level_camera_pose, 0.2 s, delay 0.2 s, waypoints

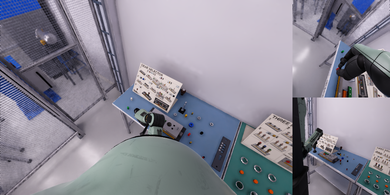R -29 798 347, 6 100 4, -67 2 74, 0, tips 20 42 148, 22 67 150, 8 54 76, -14 51 67. Base. Camera 1813, 0 81 58, 100 0 0
R493699337506600504433502574000t500500500i500500500m500500500r500500500 B500500500

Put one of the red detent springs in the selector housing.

R507701340511599503452503587000t502511497i502488496m500499500
